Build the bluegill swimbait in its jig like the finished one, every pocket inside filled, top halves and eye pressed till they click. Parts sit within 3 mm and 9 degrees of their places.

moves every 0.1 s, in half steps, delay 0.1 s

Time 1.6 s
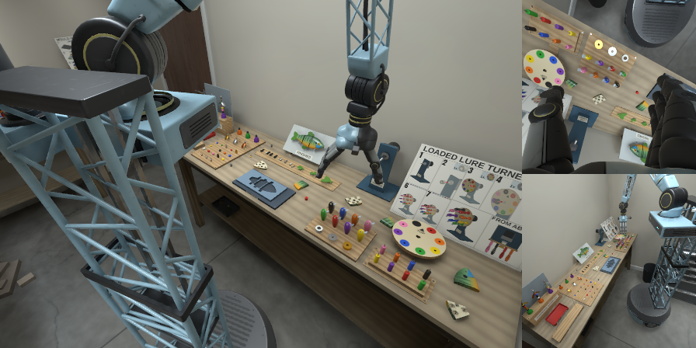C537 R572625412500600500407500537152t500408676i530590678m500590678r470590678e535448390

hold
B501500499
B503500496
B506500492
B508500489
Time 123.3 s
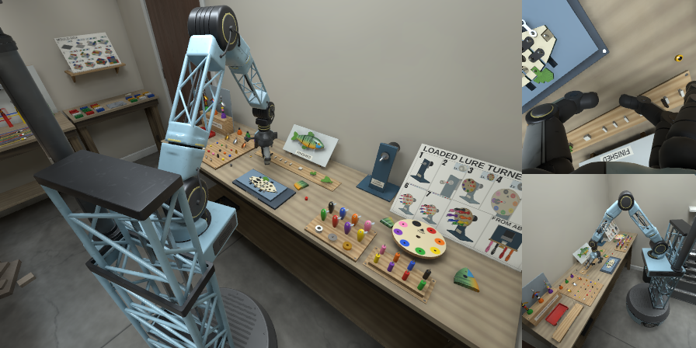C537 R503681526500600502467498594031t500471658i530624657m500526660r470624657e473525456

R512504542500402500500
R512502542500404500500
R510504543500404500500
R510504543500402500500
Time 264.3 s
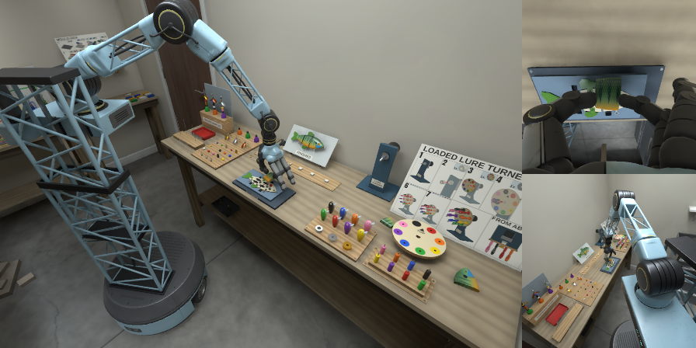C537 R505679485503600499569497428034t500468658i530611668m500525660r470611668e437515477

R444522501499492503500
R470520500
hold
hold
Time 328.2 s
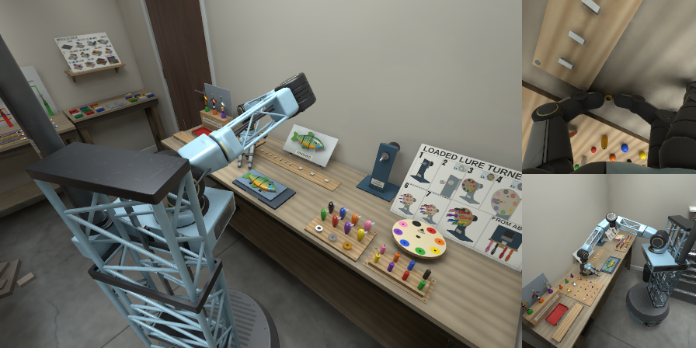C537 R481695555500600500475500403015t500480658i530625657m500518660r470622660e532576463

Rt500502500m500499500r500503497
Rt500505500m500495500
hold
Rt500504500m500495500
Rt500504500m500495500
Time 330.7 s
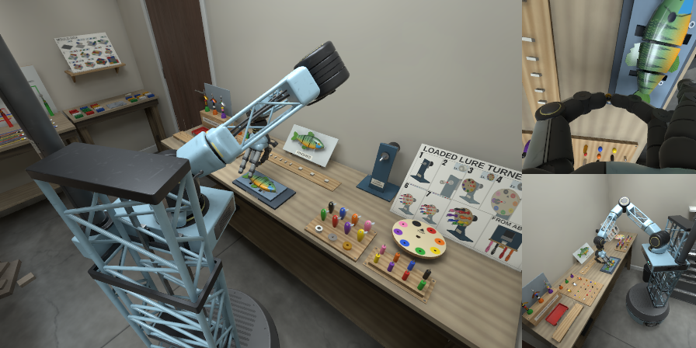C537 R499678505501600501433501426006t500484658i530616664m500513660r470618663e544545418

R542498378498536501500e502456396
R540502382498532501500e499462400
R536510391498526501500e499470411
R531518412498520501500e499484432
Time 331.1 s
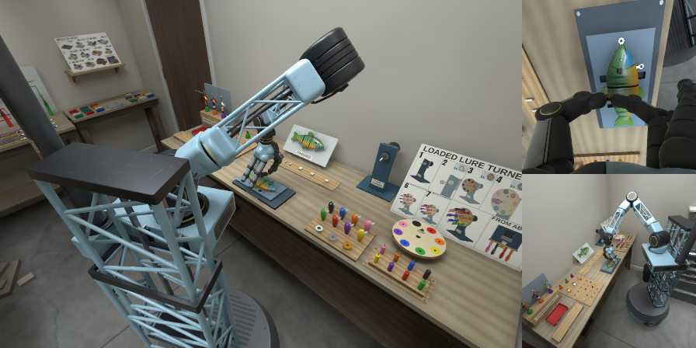C537 R507678481501600501417501444006t500484658i530616664m500513660r470618663e544537397

R521528438498512501500e503498460
R512526464498506501500e504506482
R503514485e503504496
Re501502502
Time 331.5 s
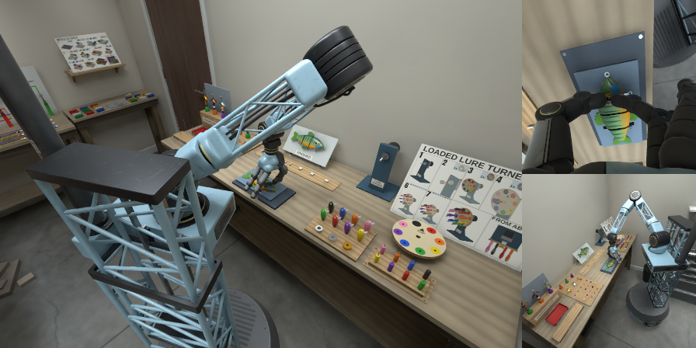C537 R510683472500600501414500449006t500484658i530616664m500513660r470618663e544537391

R501498502499500498500
R501500502
hold
hold
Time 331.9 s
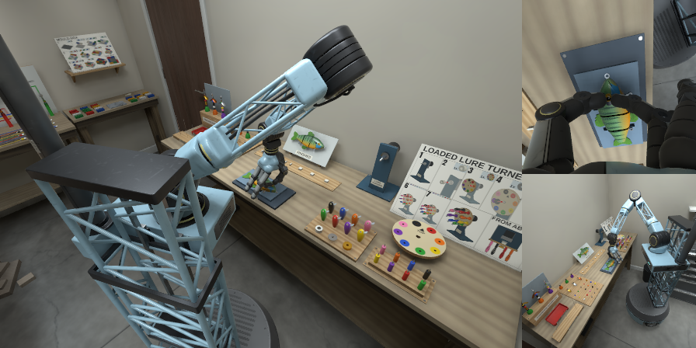C537 R510683472501600500414500449006t500484658i530616664m500513660r470618663e544537392

R502500499t500501500
R504504500i500501500r500502498
R503506501i500501499
R499506503i500501499
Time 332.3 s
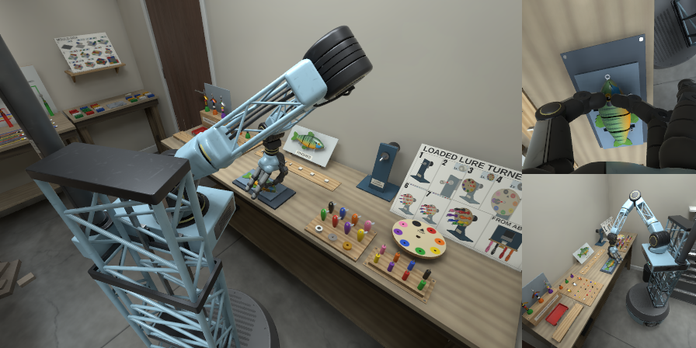C537 R511684472501600500414501449005t500484658i530618663m500513660r470617664e545537392

R497506504i500503497r500504497
R497506504r500505496
Rm500499500
R500504500r500503497
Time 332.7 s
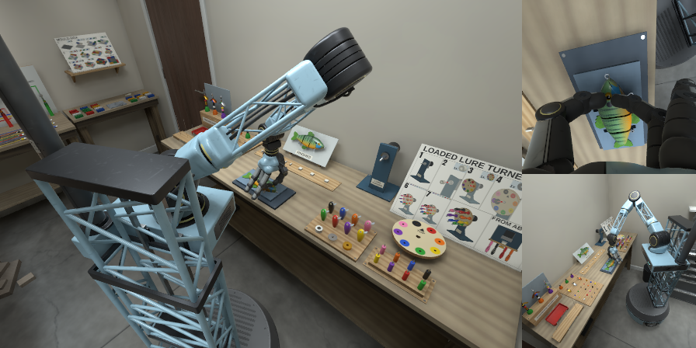C537 R510684472501600500414501449005t500484658i530616665m500513660r470620661e545538393

Ri500506495
hold
hold
hold
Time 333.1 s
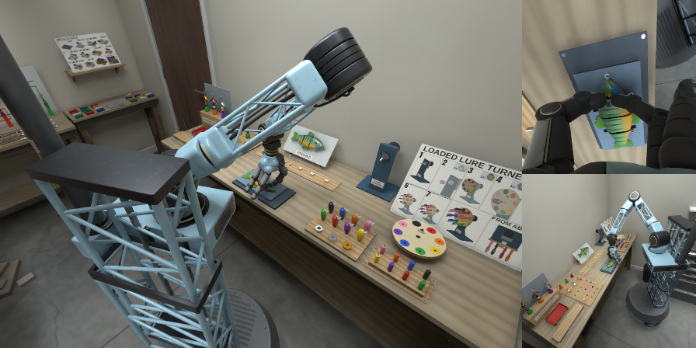C537 R510684473501600500414501449005t500484658i530619662m500513660r470617664e545538393

hold
hold
hold
hold
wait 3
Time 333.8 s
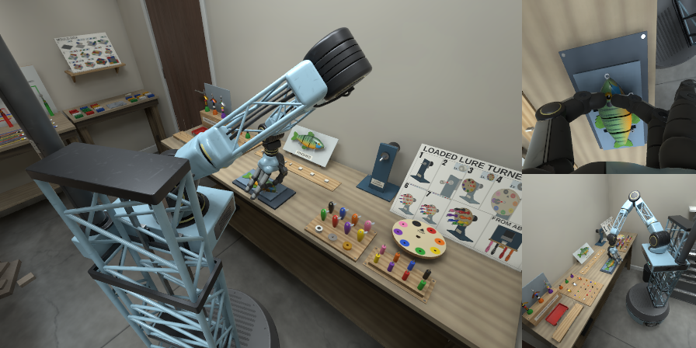C537 R510684473501600500414501449005t500484658i530619662m500513660r470617664e545538393

hold
hold
hold
hold
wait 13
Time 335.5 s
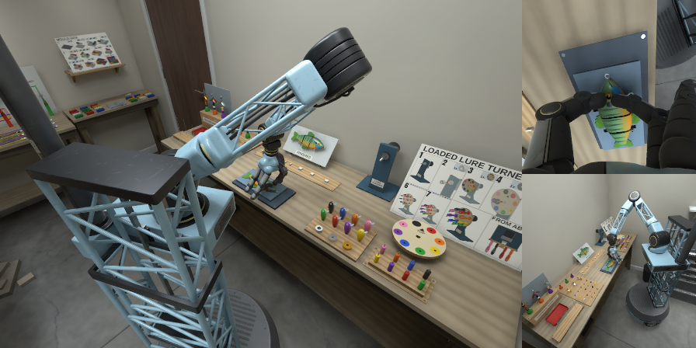C537 R510684473501600500414501449005t500484658i530619662m500513660r470617664e545538393

hold
Ri500502499r500503498
Rt500501500i500501500m500499500r500501500
Rt500499500m500501500
Rr500499501
Rt500498500i500499501m500502500
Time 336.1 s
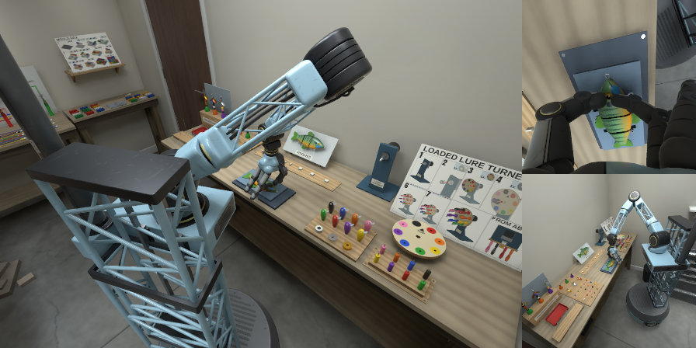C537 R510685473501600500414501449006t500484658i530620661m500513660r470617664e545538393

Rt500498500
Rt500496500m500504500
hold
Rt500498500i500501499r500502499
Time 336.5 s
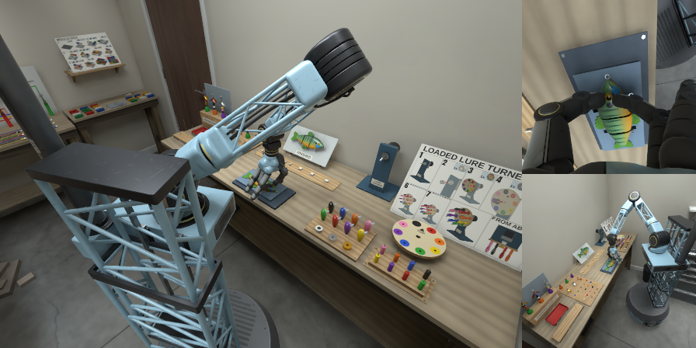C537 R510685472501600500414501449012t500481658i530619662m500516660r470617664e545538393

Ri500503497r500505496
R500490500i500504496r500506495
R500468500e490482482
R499458498r500504496e487478477
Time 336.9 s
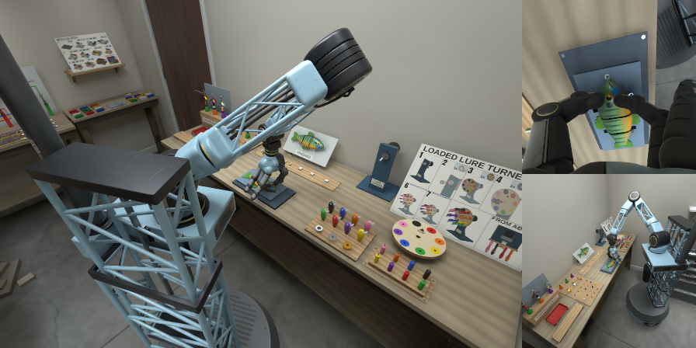C537 R510684472501600500414500449015t500480658i530619662m500518660r470621660e544537392

R499472498e491486484
R500492500r500502498e497496495
Ri500508493r500505496
Rr500503497
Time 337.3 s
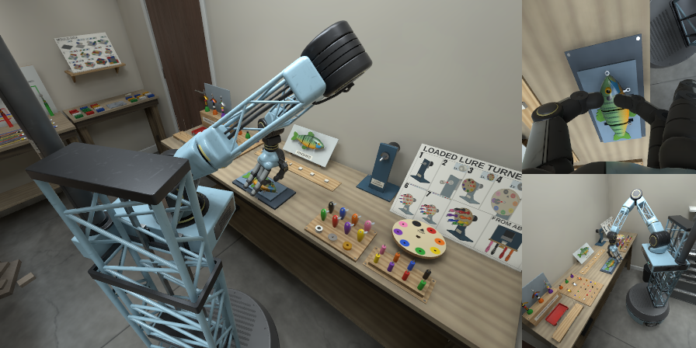C537 R510679472501600500414501449015t500480658i530619662m500518660r470621660e543535390

Rt500502500i500505495m500499500r500503497
R500508500t500505500m500496500r500501499
R500518500t500505500
R500524500t500504500m500495500
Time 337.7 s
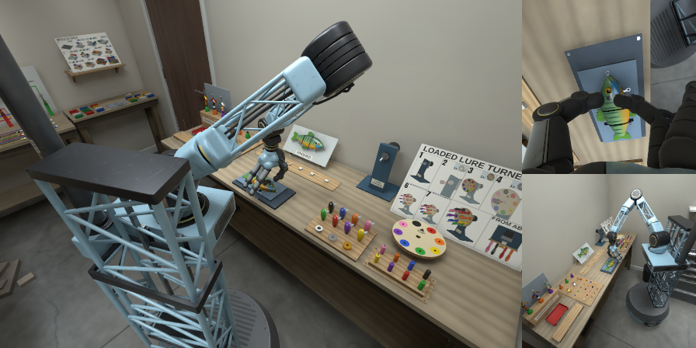C537 R510680472500600500414500449010t500482658i530624657m500516660r470625657e544536391

R500522500t500504500m500495500
R499520498t500504500m500495500
R500520500t500504500m500495500
R500522500t500502498i500499501m500496498
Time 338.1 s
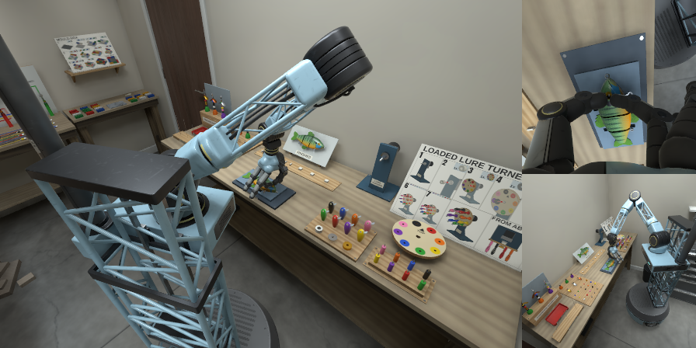C537 R510684472501600500414501449002t500486658i530625657m500511660r470625657e545537393

R500526500i500497503m500495498r500497503
R499532498i500496503r500495504
R499532498i500495504
R499532498i500496503
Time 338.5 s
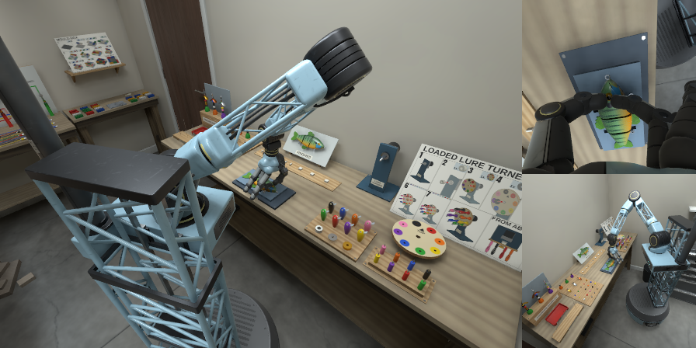C537 R510685472501600501414501449004t500485654i530621660m500512656r470621660e545538394

Ri500498502r500498502
hold
hold
R500512500t500502502m500497502r500499500e511516499
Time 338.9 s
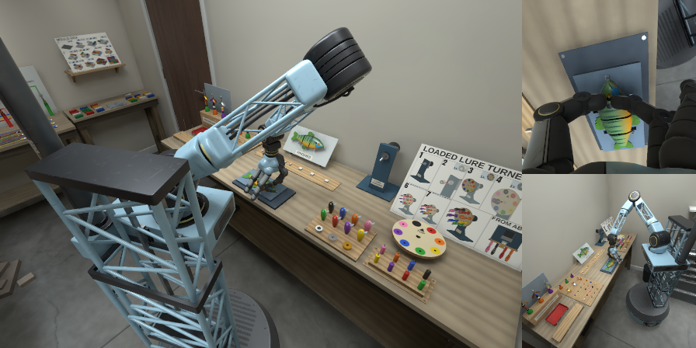C537 R510685472501600501414501448005t500485653i530619662m500512655r470619662e545538394

R500494500t500500501m500499500r500501499
R500478500t500499500m500500499
R498460501m500501499
R491432512t500493501i500503497m500507502r500503498e477462479
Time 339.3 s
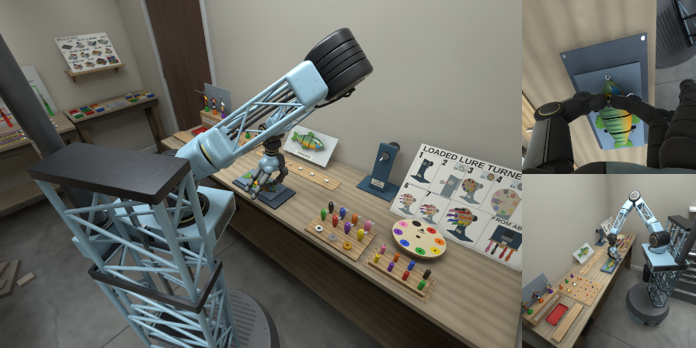C537 R510682472501600500414501449004t500484654i530618662m500512655r470619661e543536391

R487412521t500489503i500505496m500512504r500504497
R485410527t500486503i500505496m500515504
R486422524t500486504m500514503r500502498
R492454514t500489503i500501499m500510502
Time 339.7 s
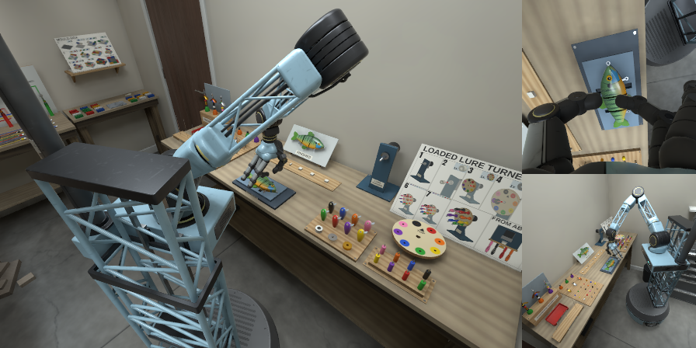C537 R508666476501600500414501449028t500473657i530624658m500525659r470623658e537526388

R497482506i500501499m500506501r500502498
Rt500497500r500503497
Rt500499499
hold
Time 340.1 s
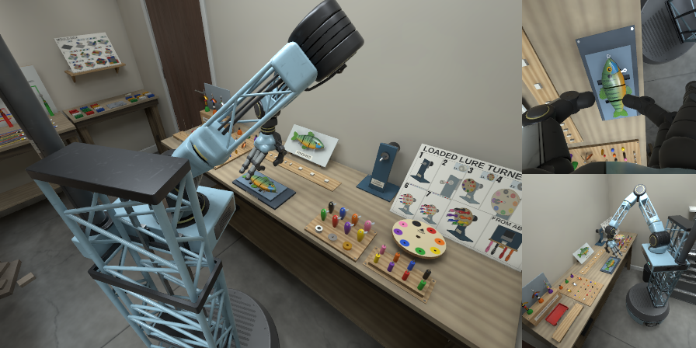C537 R507662478500600500414500449044t500465658i530624657m500532660r470622659e536525387

Rr500504496
hold
hold
hold
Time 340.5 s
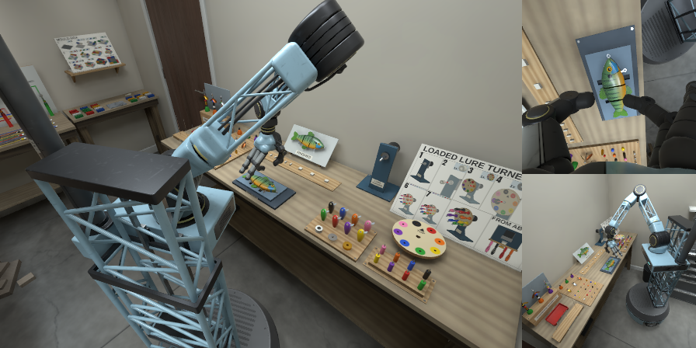C537 R507662478500600500414500449044t500465658i530624657m500533660r470622659e536525387

hold
hold
hold
hold
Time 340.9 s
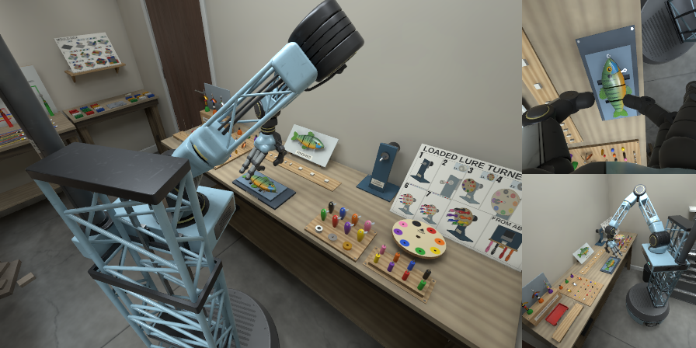C537 R507662478500600500414500449044t500465658i530624657m500533660r470622659e536525387

done
